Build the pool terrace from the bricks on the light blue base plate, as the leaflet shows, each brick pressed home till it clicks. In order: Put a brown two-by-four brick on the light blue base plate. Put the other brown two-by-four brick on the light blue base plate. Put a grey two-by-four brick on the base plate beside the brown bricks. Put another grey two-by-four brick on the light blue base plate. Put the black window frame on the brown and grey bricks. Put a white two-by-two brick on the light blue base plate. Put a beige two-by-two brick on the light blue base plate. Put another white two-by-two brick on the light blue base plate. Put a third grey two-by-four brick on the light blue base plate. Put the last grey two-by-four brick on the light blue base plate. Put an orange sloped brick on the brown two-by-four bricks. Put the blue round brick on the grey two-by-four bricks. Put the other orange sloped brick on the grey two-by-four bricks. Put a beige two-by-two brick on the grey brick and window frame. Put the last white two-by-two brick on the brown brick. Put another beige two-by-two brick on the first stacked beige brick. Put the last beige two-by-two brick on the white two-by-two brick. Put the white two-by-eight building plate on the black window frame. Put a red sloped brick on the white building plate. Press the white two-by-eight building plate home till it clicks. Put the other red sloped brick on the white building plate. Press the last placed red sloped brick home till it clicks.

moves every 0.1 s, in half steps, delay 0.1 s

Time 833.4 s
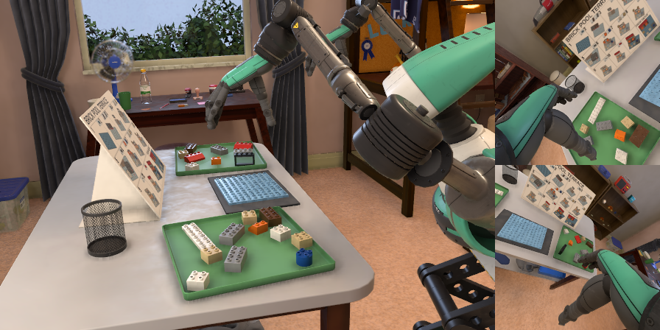C517 R561539606499600500400499509096t515488623i521606624m504606625r487607622l472604602e643551608 L497547485500600500599500490096t515512623i521394624m504394625r487393622l472396602e552540413

hold
R503494500 L503492500
R506480499e496492507 L506478499e491502508
R508462499500500503500e497478513 L508460499500500503500e490496512
R508448499e501460511 L508446499e493482515
R507442498e503446505 L507440498e499474520
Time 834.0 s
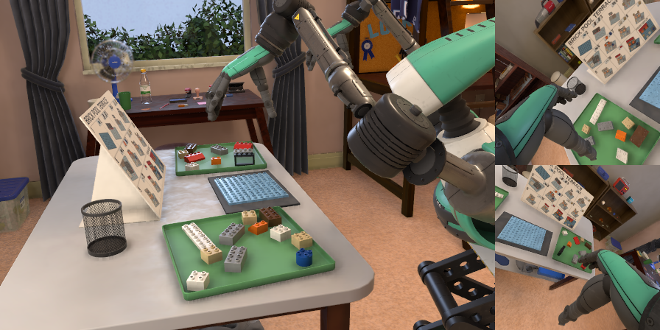C517 R562533606498600500400498509096t515488623i521606624m504606625r487607622l472604602e643549609 L497541484499600500599501490096t515512623i521394624m504394625r487393622l472396602e551540415

R503444500e506442502 L503444500e502470520
R498452499e509446502 L497454500e506466515
R498458499e510450503 L499460502e508466512
R498458499e510450503 L500458500e510466510
R500458500e510448503 L500458500e510464510
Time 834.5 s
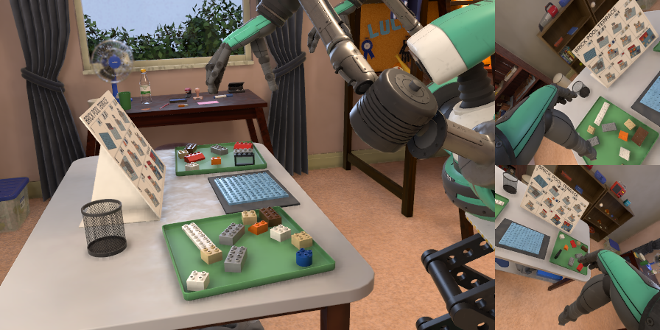C517 R562520606498600500400498509096t515488623i521606624m504606625r487607622l472604602e645535610 L498528484499600500599501490096t515512623i521394624m504394625r487393622l472396602e552532419

R499456502e512446502 L500458500e510464510
R497456500e510444500 L498458499e510466513
R497458500e510446500 L497460500e510468513
R497462500e509448502 L497464500e509470515
R496462502500500500500e509448502 L497466500e509472515
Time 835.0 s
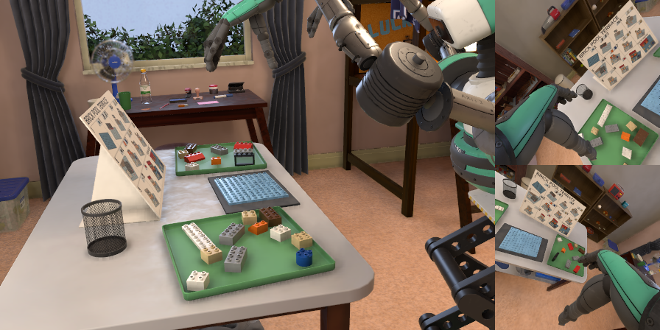C517 R562510606498600500400498509096t515488623i521606624m504606625r487607622l472604602e647521610 L498517484499600500599501490096t515512623i521394624m504394625r487393622l472396602e554523422

R494470501e506454505 L494474501498500499500e509476515
R496484499501500498500e501472506 L494488501e503492515
R496498499e496490505 L494498501e499506514
Re496504502 L497506500
R497498500
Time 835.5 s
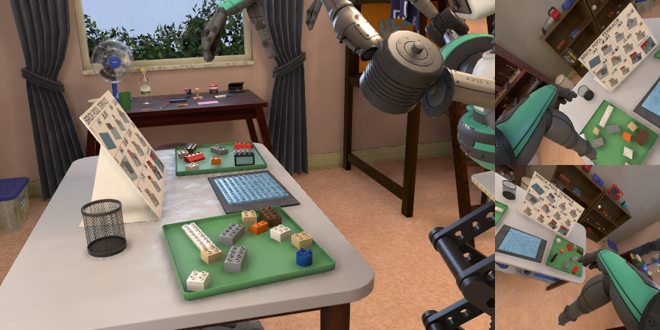C517 R561505606499600501400499509096t515488623i521606624m504606625r487607622l472604602e648512611 L497514485500600500599500490096t515512623i521394624m504394625r487393622l472396602e555519426

hold
hold
hold
B501495505
B504485514
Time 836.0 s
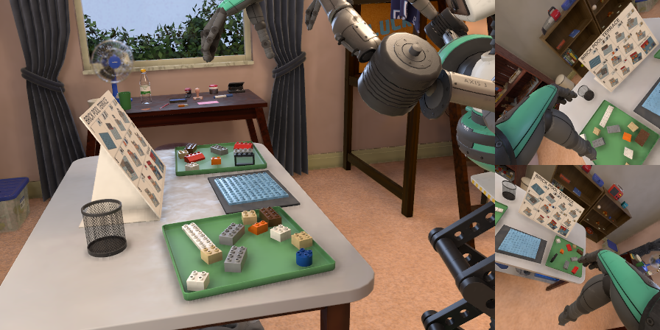C517 R561505606499600501400499509096t515488623i521606624m504606625r487607622l472604602e648512611 L497513484500600500599500490096t515512623i521394624m504394625r487393622l472396602e555520426

R499500502498500499500 B508471527
B512458539
B515447549
B517440556
R499500504 B519436560
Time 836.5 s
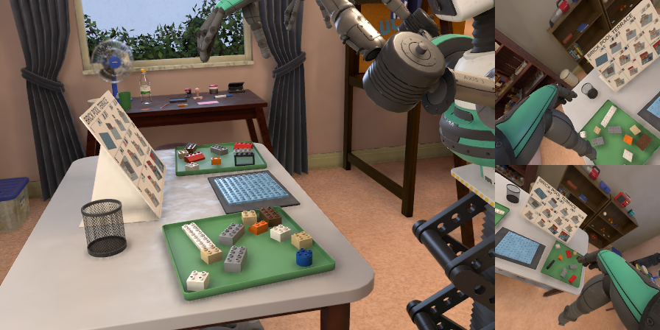C517 R543505613500600500400500497096t515488623i521606624m504606625r487607622l472604602e632512626 L494513485500600500600500502096t515512623i521394624m504394625r487393622l472396602e559520433

B520435561
B519437560
B517442555
B515450547
B511461537
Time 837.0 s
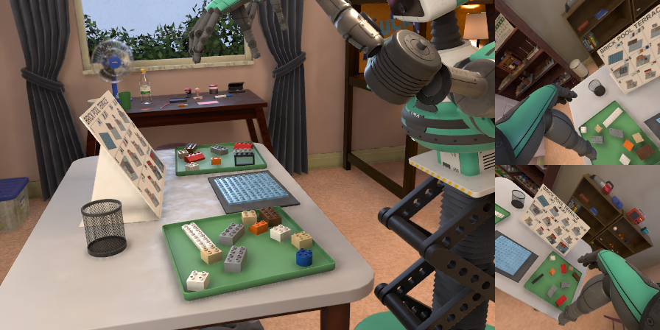C517 R514505621500600500402500478096t515488623i521606624m504606625r487607622l472604602e596512652 L490514485500600499598500520096t515512623i521394624m504394625r487393622l472396602e564520447

B507473526
B503487513
hold
hold
hold
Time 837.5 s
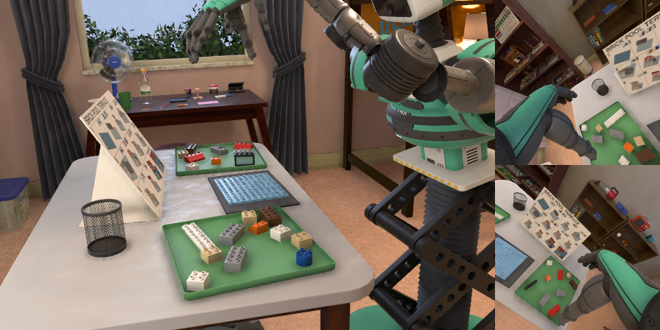C517 R502505622500600500404500471096t515488623i521606624m504606625r487607622l472604602e581511659 L488513485500600500596500528096t515512623i521394624m504394625r487393622l472396602e565520453

hold
hold
hold
hold
hold
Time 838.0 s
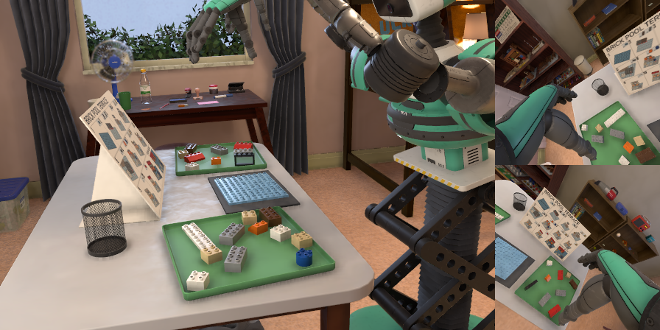C517 R502505622500600500404500471096t515488623i521606624m504606625r487607622l472604602e581512659 L488513485500600500596500528096t515512623i521394624m504394625r487393622l472396602e565520453

hold
R497502503
R494506511497502500500
R490508518494504501500e502510504
R486512527490508500500e503512505
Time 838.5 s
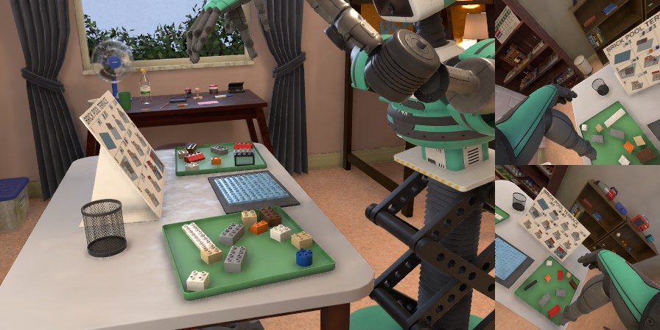C517 R501506622499600499404499472096t515488623i521606624m504606625r487607622l472604602e581512659 L489513485500600500596500528096t515512623i521394624m504394625r487393622l472396602e565520453

R481518533490510500500e501516506
R475526539488510498500e499524507
R469534544486510499500e496528507
R465540546486512499500e496530507
R461548548484514497500e492534506
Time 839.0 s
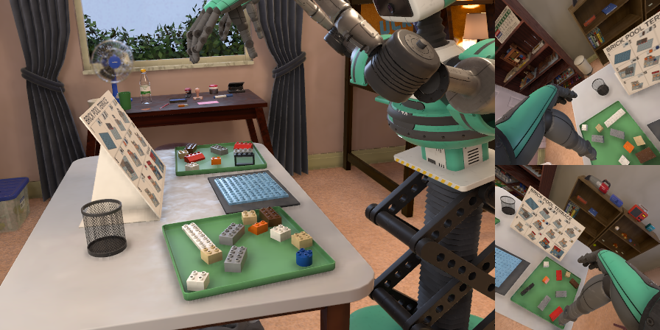C517 R495512631500599488402498480096t515488623i521606624m504606625r487607622l472604602e581517661 L489513485500600500596500528096t515512623i521394624m504394625r487393622l472396602e565520453

R458554548484514497500
R453562544484512497500e486538504
R450568539485512496500e480536502
R446574534488512495500e477536499
R443576528488512495500e471534497
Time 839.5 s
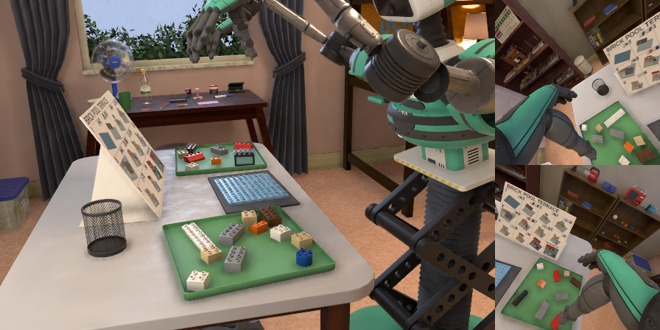C517 R483527642501597474400499491096t515488623i521606624m504606625r487607622l472604602e578526662 L489513485500600500596500528096t515512623i521394624m504394625r487393622l472396602e565520453

R442578520491510495500e470532496
R443578513494508495500e468524492
R442576507499508494500e465522489
R442572504502508494500e460518488
R443564500505506497500e460516485
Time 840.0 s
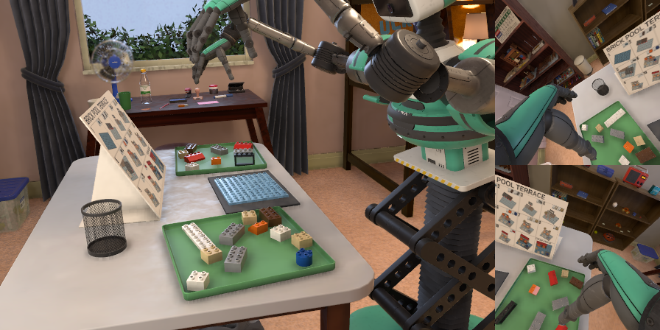C517 R469546645504595469400504499096t515488623i521606624m504606625r487607622l472604602e569533660 L489513485500600500596500528096t515512623i521394624m504394625r487393622l472396602e565520453

R447556498508504499500e464502484 Le500500497
R450548498511504499500e466498485
R453534503513506500500e470488483 Le498500499
R458530504516506500500e469490485
R463520511517506501500e475484487
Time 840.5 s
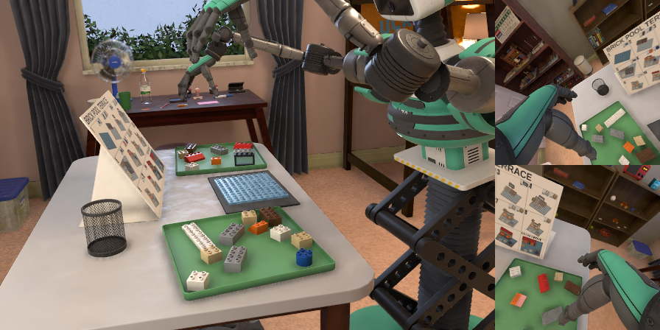C517 R457558645505597475400505502096t515488623i521606624m504606625r487607622l472604602e560534655 L489513485500600500596500528096t515512623i521394624m504394625r487393622l472396602e565520452

R467514512517504501500e476482485
R470504517519504502500e480480486
R476502519519504502500e483482489
R479496522517504504500e485486490
R483492520516504503500e488486493
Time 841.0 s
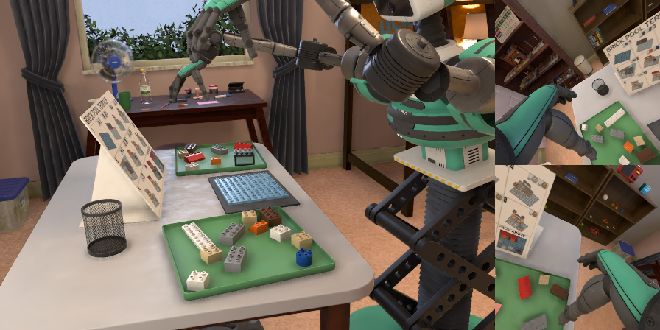C517 R448561650502600491400503508096t515488623i521606624m504606625r487607622l472604602e554530651 L489513485500600500596500528096t515512623i521394624m504394625r487393622l472396602e565520453

R486492517513504503500e491486492
R491490514509504502500e495486493 Le503498497
R495492512506502502500e498490496
R496496507504500501500
hold
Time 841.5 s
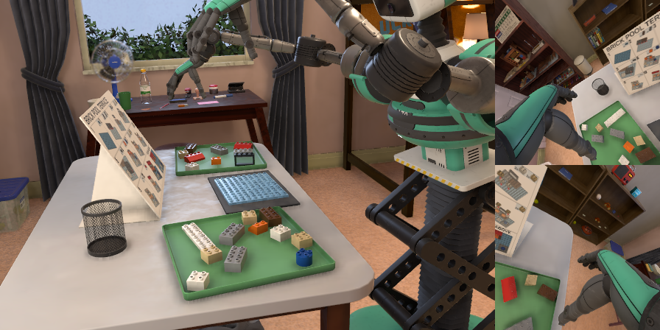C517 R445559654500600499401500510096t515488623i521606624m504606625r487607622l472604602e552527649 L489514485500600500596500528096t515512623i521394624m504394625r487393622l472396602e565520452

hold
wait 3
L500500500
Li501500500r500508501l500502501
Li502500500m501500500r500538496l502520507
Li502500500m502500500r502563471l505552498
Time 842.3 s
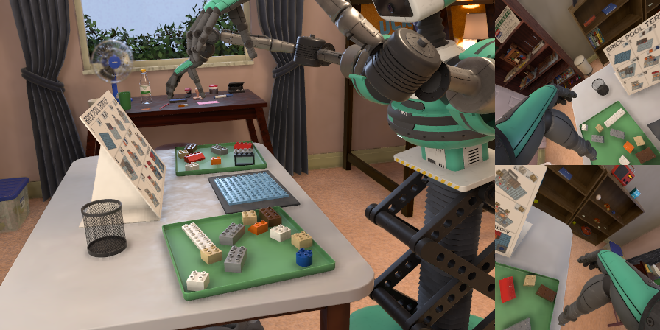C517 R445559654500600500401500510096t515488623i521606624m504606625r487607622l472604602e552527649 L489513485500600500596500528096t515512623i522394624m504394625r488398622l472397603e565519452

Lr502555450l507562471
Lr502528451l505543452
Li501500500r501505472l502514460
Ll501500484
Lr500499497l501500498
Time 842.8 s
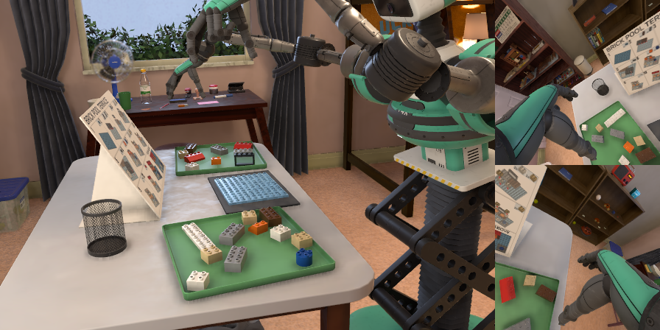C517 R445559654500600500401500510096t515488623i521606624m504606625r487607622l472604602e552527649 L489513485500600500596500528096t515512623i523394624m506394625r490460570l478462565e565519452

Lr500500498l501500498
Ri501500500r500492501l500499501 Ll500500498
Ri502500500m501500500r500462496l502480507
Rm502500500r502437471l505448498 Ll500500499
Ri502500500m502500500r502446450l507437471
Rr502472451l505457452
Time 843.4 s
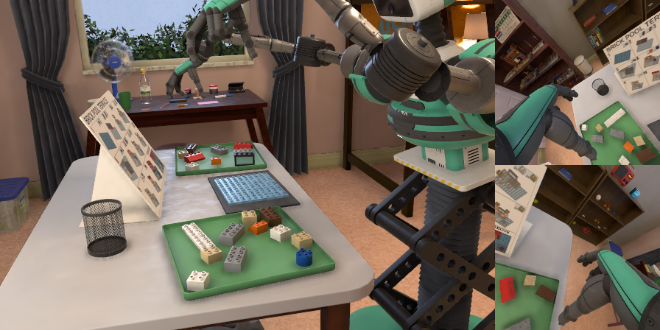C517 R445559654500600500401500510096t515488623i523605624m505606625r487568617l474581609e552527649 L489513485500600500596500528096t515512623i524395624m506394625r490460566l479461561e565519452

Rr501495472l502486460
Rl500500482
Rr500501497
R500502500t500505501i500492501m500494500r500500498l501500498 L503508503500494500500t500495501i500509501m500506500
R500506500t500511501i500486501m500489500 L509526505500486500500t500489501i500514501m500511500e503508490
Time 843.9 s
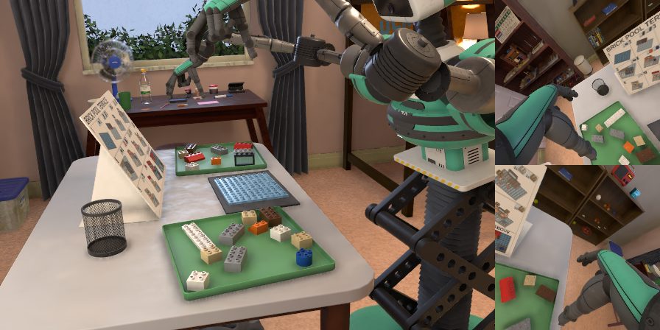C517 R445559654500600500401500510096t515488623i524605624m506606625r490541567l478539561e552527649 L489513485500600500596500528096t515512623i524395624m506394625r490460566l479461560e565519452

R502512501t500511501i500486501m500488500 L515554510500470500500t500489501i500513501m500512500e509510479
R503514500t500513500i500489500m500488500 L523586516500450500500t500492500i500504500m500511500e512508476
R503520500t500512500i500489500m500488500 L529612521500436500500t500495500i500503500m500505500e511502480
R500526500t500513500i500489500m500488500 L532622524500430500500t500495501e506492492
R499536502t500513500i500490500m500488500 L532624524500428500500t500484501i499509500m500506500r500500498l500499498e502486504
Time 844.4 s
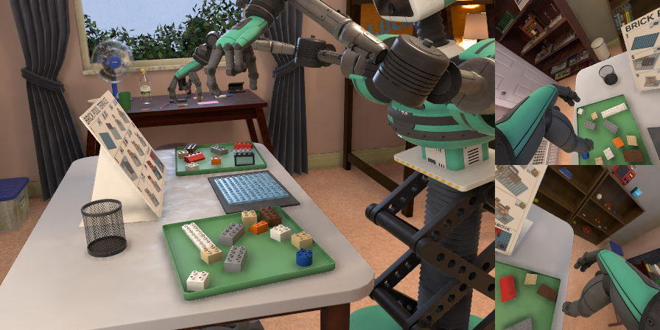C517 R445563654500600500401500510065t515506624i524584626m506587625r490540566l479539560e552527650 L494533488500600499579501561075t515499624i524409626m506409625r490460566l479461560e567521448

R500542503500502500500t500505500i500495500m500495500 L532626524500426500500t500496500i500501500m500502500r501500500l500500499e493480521
R500546503t500503500i500497500m500495500 L532626524502426501500t500489499i500504500m500506499r500500498l500499498e486482533
R502550501t500503500m500497500 L532626524502426501500t500507499i500496500m500498500r500500501l500500501e480482546
R502552501t500508499i500495499m500495499r500500499l500500499 L533626522501426498500e478488552
R502550501t500501500i500499500m500498500r501500500l500501500 L532624524501426498500e475492562
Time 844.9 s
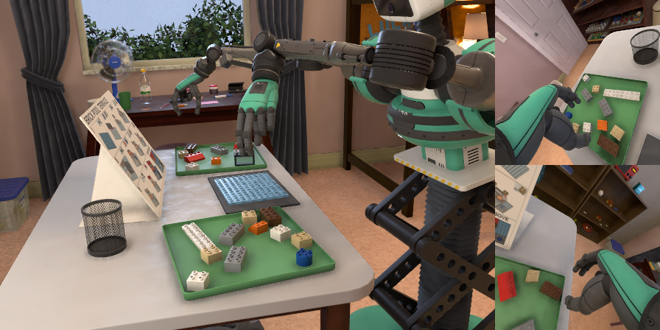C517 R445574654500600500401500511046t515516624i524577626m506577625r490540566l479539560e553530651 L502565494500600499527501596063t515491624i524412626m506412625r490460565l478461559e565517453

R500554503t500506499i500497499m500496499r500500499 L532624521500426500500e474514557
R499550502t500498500i500502500m500501500r500500501 L529616521500430503500e472544547
R502552501 L526604516500444500500l501500500e476558532
R500548500502500501500l500499500 L515576510500468500500
R500544500 L507544504500486500500
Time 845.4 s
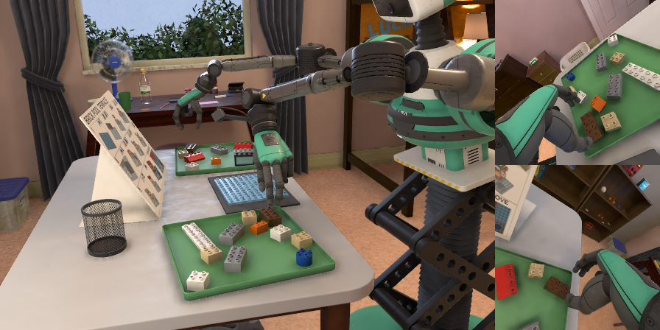C517 R445588655500600500401500511042t515518624i524576625m506576625r490540566l479540560e553533651 L509594499500600499472501596071t515496624i523410626m506410625r490460566l479461560e559523466

R502538501
R502530501
R502522501
R502518501
R500512500
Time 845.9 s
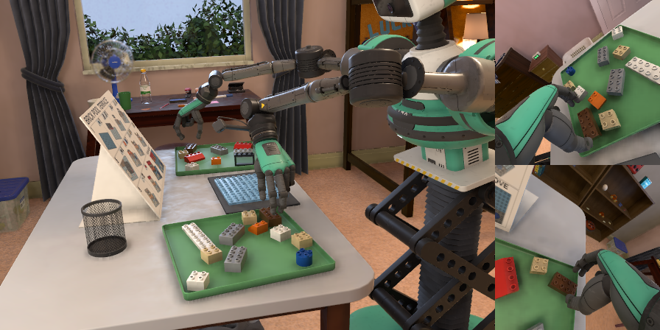C517 R445596655500600500401500511044t515518624i524576625m506576625r490540566l478539560e553535651 L509598500500600499468501595071t515496624i523410626m506410625r490460566l479461560e558527467

R500510500
L500500500
hold
hold
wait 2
R499502494500502500500
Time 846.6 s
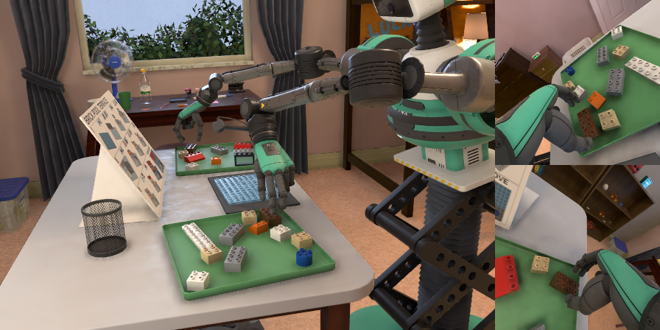C517 R445598655500600500401500511044t515518624i524576625m506576625r490540566l478539560e552536651 L509598500500600499469501595071t515496624i523410626m506410625r490460566l479461560e558527467

R498508490
R498516490
R498522496
R500524500
R502522501t500502500i500498500m500498500
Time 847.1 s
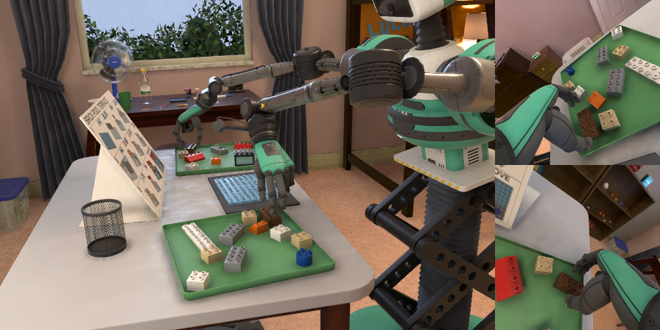C517 R444601653500600500401500512044t515518624i524576625m506576625r490540566l478539560e552536650 L509598500500600499469501595071t515496624i523410626m506410625r490460566l479461560e558527467

R502514501t500505500i500496500m500496500
R500508500i500496500
R500504500i500496500m500496500
Rt500503500i500496500m500496500
Ri500496500m500496500
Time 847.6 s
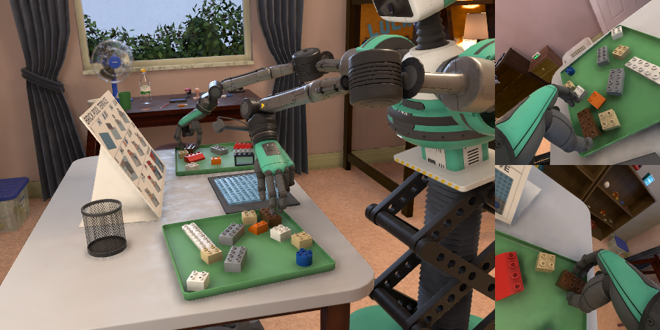C517 R444605654500600500401500512034t515522624i524571625m506572625r490540566l478539560e551537650 L509598500500600499469501595071t515496624i523410626m506410625r490460566l479461560e558527467

Rt500503500i500496500m500496500
Rt500503500i500496500m500496500
R500496500t500498500i500498500m500496500
R501480498t501513497i499494498m500495498r500500498l501501499
R504462493500496500500t502529491i498488496m500489495r500500497l501500497
R515446463500480500500t504541483i498483494m500484492
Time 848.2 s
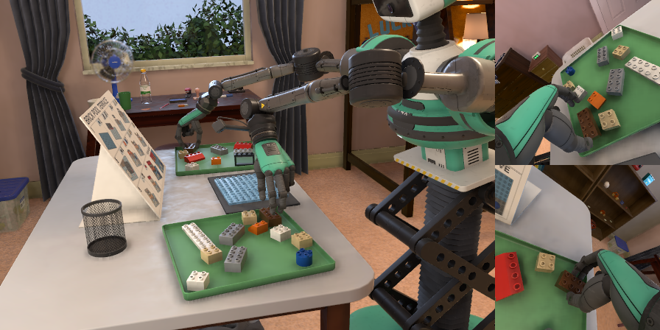C517 R444604654500600500401500512030t515522624i524567625m506567625r490540566l478539560e551537650 L509598500500600499469501595071t515496624i523410626m506410625r490460566l479461560e558527467

R526442431498462499500t504538484i498482494r500500497l501500497
R540458398498444499500t504538484i498480494m499481493r500500497l501500497
R547480380498432499500m498481492
R551498371498426499500r500500497l500500498e517496511
R551502369498426499500
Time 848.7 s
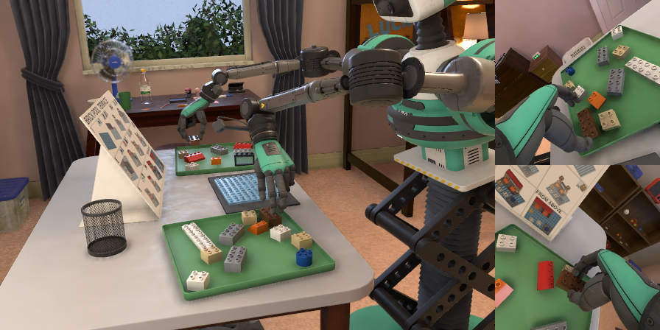C517 R450593639500600500401500483025t515526624i525566625m507567625r490540562l479539555e558536654 L509598500500600499469501595071t515496624i523410626m506410625r490460566l479461560e558527467

R550500367498426499500t505538484i496481493r500501497l500500498
R552502367498426499500
R552504367498426499500
R551504369498426499500r499501498l500501499
R551504369498426499500e456492469
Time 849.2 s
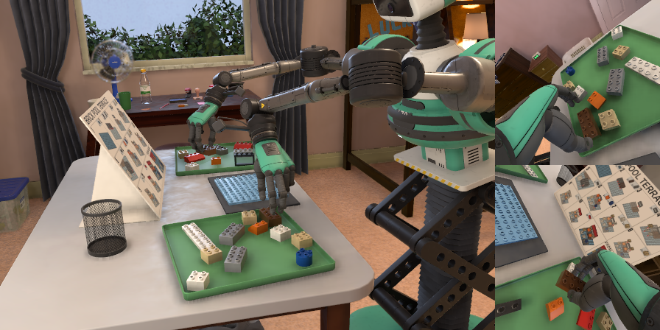C517 R464593604500600501435501424025t515526624i523566625m505567625r490541558l479539553e556535653 L509598500500600499469501595071t515496624i523410626m506410625r490460566l479461560e558527467

R551502369498426499500e449492461
R551502369498426499500e447490454
R550504370497428497500r500502499l500501499
R548506376498430499500
R544512386498436499500
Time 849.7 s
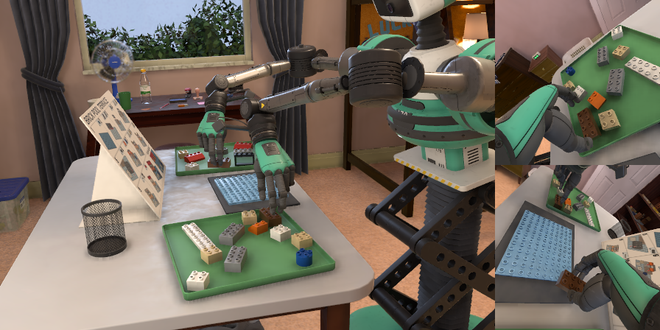C517 R476594574500600501487501401025t515526624i523566625m505567625r490541557l478540552e544534643 L509598500500600499469501595071t515496624i523410626m506410625r490460566l479461560e558527467

R532522420500456500500
R517530457498478499500e477506468
R506524487500492500500
R501508498
hold
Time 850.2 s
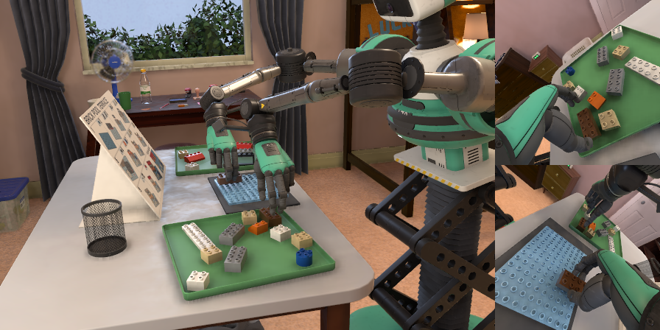C517 R484600554500600500527500404025t515526624i523566625m505567625r490543556l478541551e535536632 L509598500500600499469501595071t515496624i523410626m506410625r490460566l479461560e558527467

hold
hold
R501500498497500500500 L502502504
R503502497 L504508508503500500500
R504504495 L502516507
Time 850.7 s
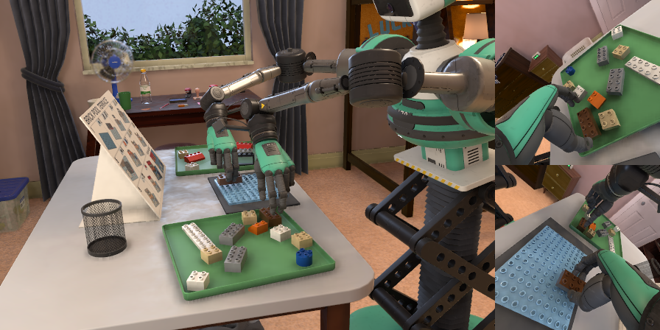C517 R485600553500600499527499404025t515526624i523566625m505567625r490543556l478541551e535536632 L509598500500600499469500595071t515496624i523410626m506410625r490460566l479461560e558527467

R502502494 L502524501
R501502496499502502500 L501526498
R503502497 L500522500t500496500i500502500m500503500
L502516501t500494500i500504500m500505500
R501500498498500499500 L502510501
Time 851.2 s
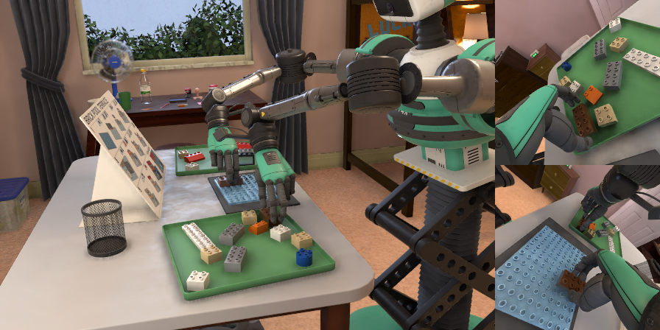C517 R485601552499600499526499403025t515526624i523566625m505567625r490543556l478541551e535536632 L510604501500600501469499595068t515495624i523411626m506412625r490460566l479461560e557530467

R500502500 Lt500495500i500504500m500505500
R501506498 Lt499500500i500504500m500505500
R501510498 Li500504500m501500500
R498510499 Lt500493500i500502500m500503500
R500514500 Lt502475497i500508499m500509498r500500498l500500498
